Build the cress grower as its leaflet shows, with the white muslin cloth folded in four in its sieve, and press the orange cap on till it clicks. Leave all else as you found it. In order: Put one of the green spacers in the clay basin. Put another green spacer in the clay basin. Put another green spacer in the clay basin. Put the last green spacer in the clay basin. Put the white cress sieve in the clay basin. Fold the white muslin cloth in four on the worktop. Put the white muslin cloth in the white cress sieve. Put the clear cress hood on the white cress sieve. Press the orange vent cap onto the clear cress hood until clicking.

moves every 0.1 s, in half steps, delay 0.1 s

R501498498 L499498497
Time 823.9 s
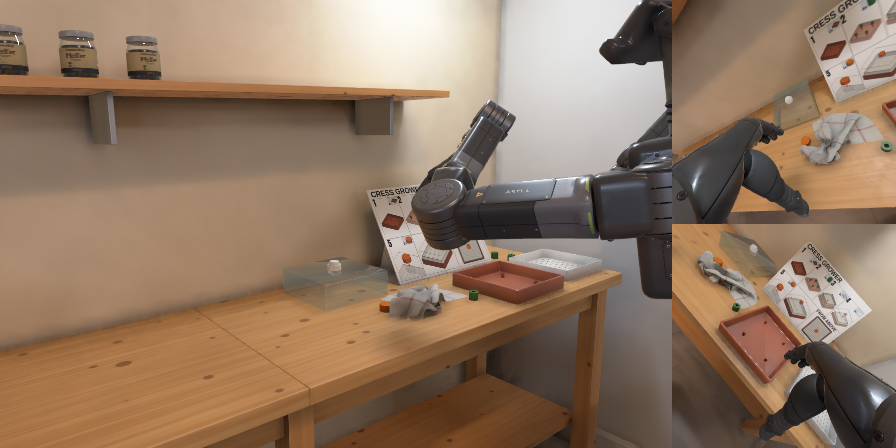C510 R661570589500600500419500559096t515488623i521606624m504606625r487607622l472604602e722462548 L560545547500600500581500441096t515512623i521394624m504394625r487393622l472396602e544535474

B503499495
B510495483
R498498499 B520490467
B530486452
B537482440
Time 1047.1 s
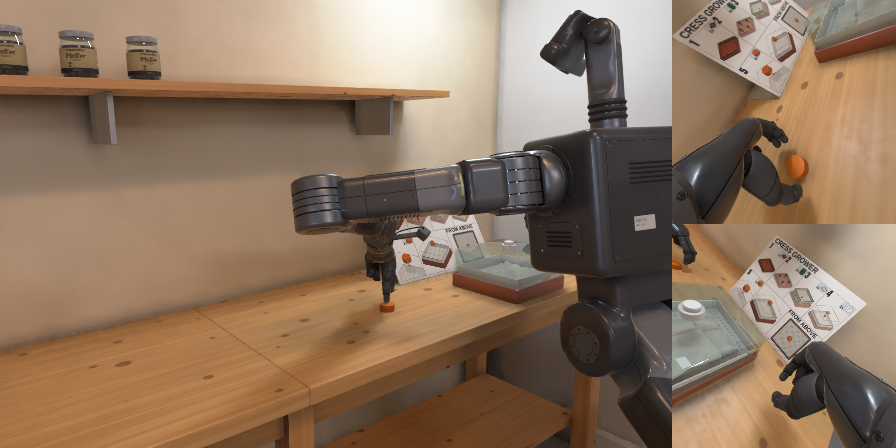C510 R651578648484598491411490545009t515530624i515563625m506544574r490540566l479539560e728533582 L528600567500600500486500401065t515493624i524414625m507413625r490460566l479461559e490530475

L500536497t500494500i500506500m500505500
L502532499t500495500i500505500m500505500
L502520499t500496500i500505500m500505500
Lt500496500i500505500m500505500
Lt500496500i500505500m500505500
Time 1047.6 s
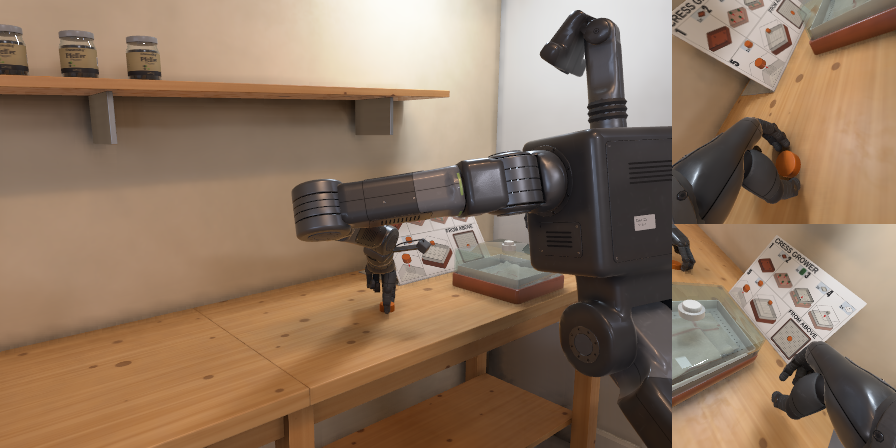C510 R651578648484598491411490545009t515530624i515563625m506544574r490540566l479539560e728533582 L528607567500600500486500401047t515485624i524423625m507421625r490460566l479461559e491533477

Lt500496500i500505500m500505500
Lt500496500i500504500m500505500
Lt500496500i500504500m500505500
Lt500496500i500504500m500505500
Lt500496500i500504500m500505500
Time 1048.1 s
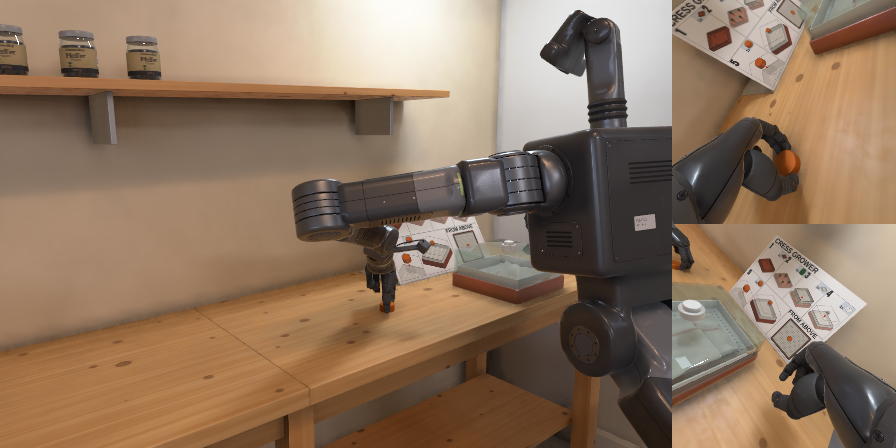C510 R651578648484598491411490545009t515530624i515563625m506544574r490540566l479539560e728533582 L528607567500600500486500401034t515479624i524431625m507429625r490460566l479461559e491533477

Lt500501500i500499500m500501500
Lt501490498i499503499m500504498r500500499l500500499
Lt502480496i499508498m499508497r500500497l501500497
Lt502473493i498512497m499512496
Lt502476493m499512496r500500497l501499497
L504484499t501475492i498514496m500514495r500500497l501499497
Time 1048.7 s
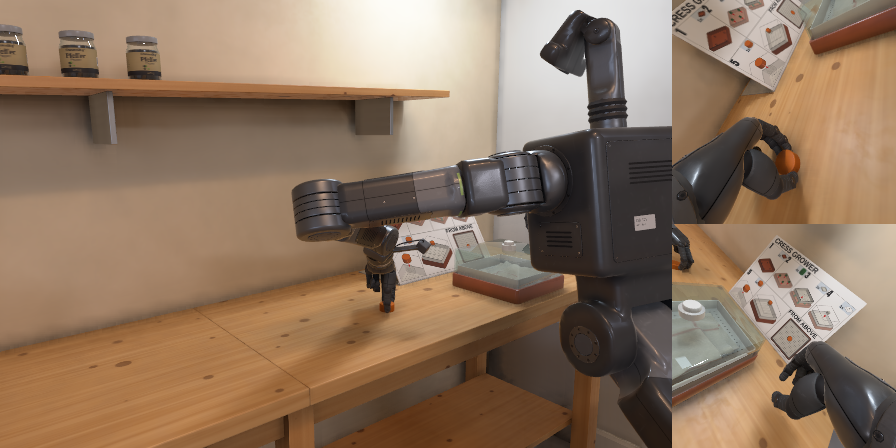C510 R651578648484598491411490545009t515530624i515563625m506544574r490540566l479539560e728533582 L528607567500600500486500401030t516476624i524432625m506430625r490460563l479461557e491533477

L510462502
L530446514t501476493r500500497l500500498
L562446529
L585450540r500499497l500500498e503498577
L590452544
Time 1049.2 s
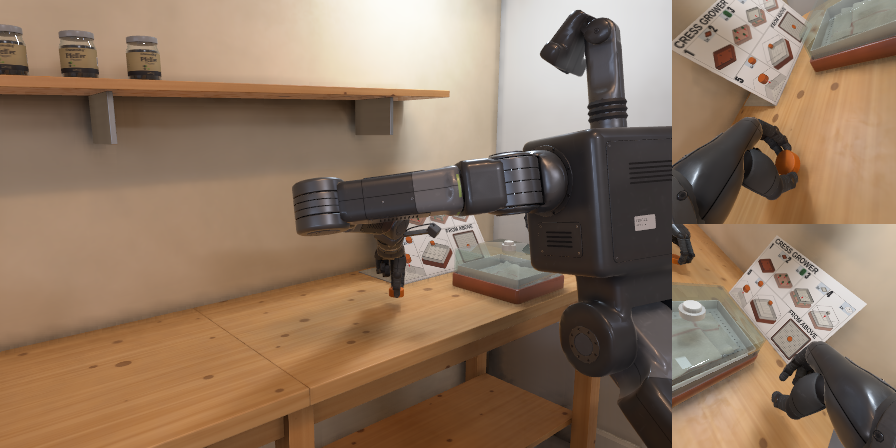C510 R651578647484598491411490545009t515530624i515563625m506544574r490540566l479539560e728533582 L537597571500600500486500401030t515477624i524432625m506431625r490460559l479460554e490532480

L592452542
L595452543r499499498l500499499
L595450543
L592452542e536486603
L592452542e543480603
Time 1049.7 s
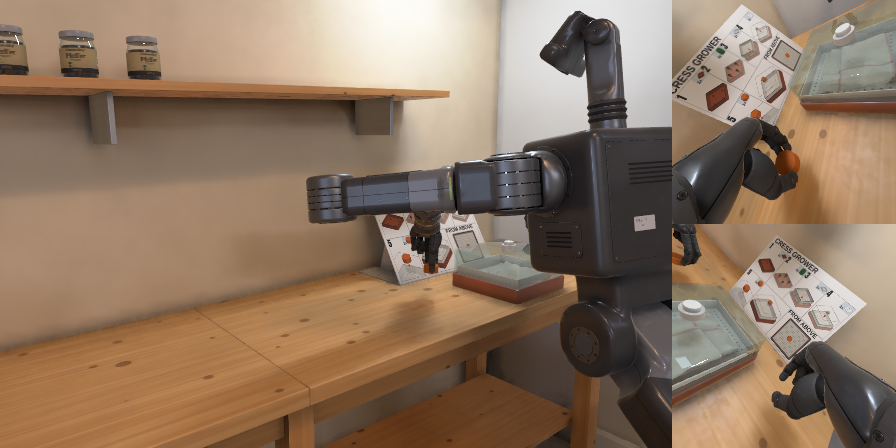C510 R651578648484598491411490545009t515530624i515563625m506544574r490540566l479539560e728533582 L561585582500600500486500401030t515477624i524432625m506431625r490458556l479459552e495531504

L592452542i499513497r500498499l500499499e551478599
L590452544e557480594
L592450542e564478590
L591452541e567476584
L592450542e573474579
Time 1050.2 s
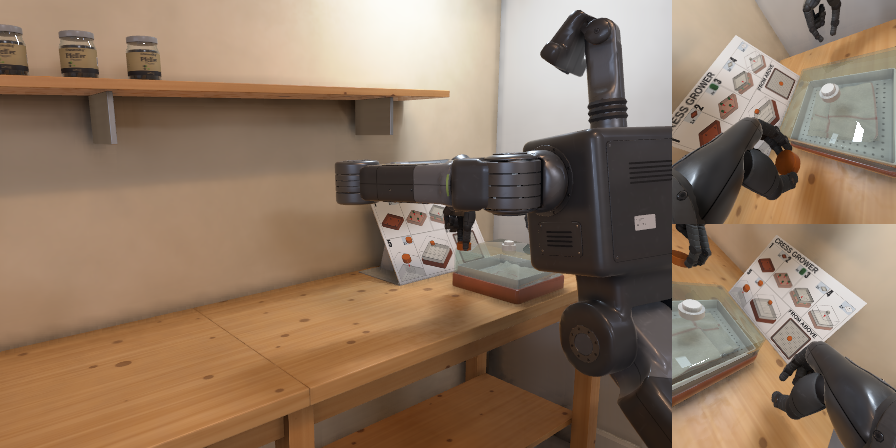C510 R651578648484598491411490545009t515530624i515563625m506544574r490540566l479539560e728533582 L584574593500600500486500401030t515477624i525433625m506431625r490457556l478458551e509526529

L592452542e578474573
L591452541e583472566
L591454541e585472559
L592456542
L575482535
